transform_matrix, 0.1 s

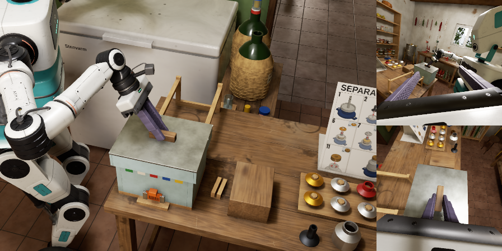R 439 -371 989, 49 -22 -84, -42 -91 -1, 22. L 360 232 1215, -5 -100 -7, -92 1 40, 128. Base. Camera 331 -1281 1822, 15 74 -66, 98 -17 3
right matrix: 0.764 -0.422 0.487 0.439 -0.360 -0.907 -0.221 -0.371 0.535 -0.006 -0.845 0.989; gripper: 0.022
left matrix: 0.397 -0.917 -0.045 0.360 -0.082 0.013 -0.997 0.232 0.914 0.400 -0.070 1.215; gripper: 0.128
base: 0.000 0.000 0.000

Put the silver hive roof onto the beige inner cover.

right matrix: 0.764 -0.422 0.488 0.439 -0.359 -0.907 -0.221 -0.371 0.536 -0.006 -0.844 0.985; gripper: 0.000
